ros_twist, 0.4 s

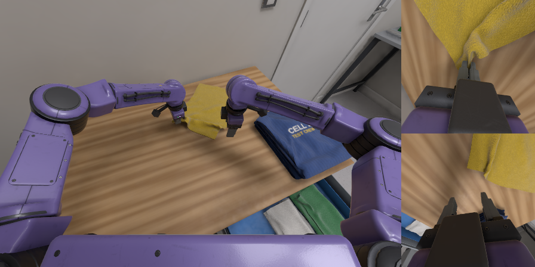R 509 -118 954, 10 0 -99, 99 -3 10, 59. L 614 113 866, 14 6 -99, -91 -38 -16, 7. Base. Head 0 56. Camera 121 0 1481, 56 0 -83, 0 -100 0

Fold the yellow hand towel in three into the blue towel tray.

right_twist: {linear: {x: 0.023, y: 0.038, z: -0.043}, angular: {x: 0.00, y: 0.00, z: -0.17}}
right_gripper: {position: 0.057}
left_twist: {linear: {x: 0.006, y: 0.007, z: -0.001}, angular: {x: 0.00, y: 0.00, z: -0.30}}
left_gripper: {position: 0.007}
cmd_vel: {linear: {x: 0.000, y: 0.000}, angular: {z: 0.000}}
head: {pan: 0.00, tilt: 0.00}
